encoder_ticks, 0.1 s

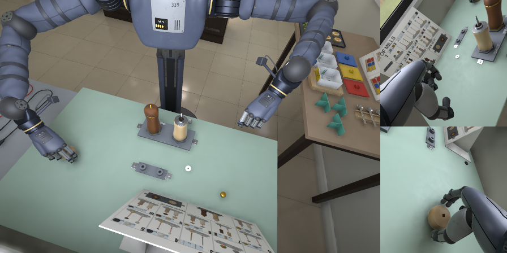R joints 47 67 -66 83 106 -44 -52, 528 -377 22, 0 0 -100, 65 76 0, 63, tips 15 8 124, 24 87 126, 6 86 125, -10 40 66, -22 39 60. L joints 116 78 -124 114 105 -45 -22, 472 298 192, 0 0 -100, -64 76 0, 25, tips 16 -19 107, 16 -75 107, 6 -43 74, -10 -41 66, -21 -39 60. Torso joints 770. Base. Camera 847 41 711, -55 8 -83, 1 100 9
2583,2810,1296,2989,3252,1542,1460,63,15,8,124,24,87,126,6,86,125,-10,40,66,-22,39,60,3372,2933,636,3344,3242,1537,1798,25,16,-19,107,16,-75,107,6,-43,74,-10,-41,66,-21,-39,60,770,0,0,2048

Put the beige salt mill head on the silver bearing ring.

2579,2806,1297,2984,3253,1545,1454,57,15,10,124,24,85,126,6,84,125,-10,40,66,-21,39,59,3372,2933,635,3344,3242,1537,1798,25,16,-19,107,16,-75,107,6,-43,74,-10,-40,65,-21,-39,60,770,0,0,2048
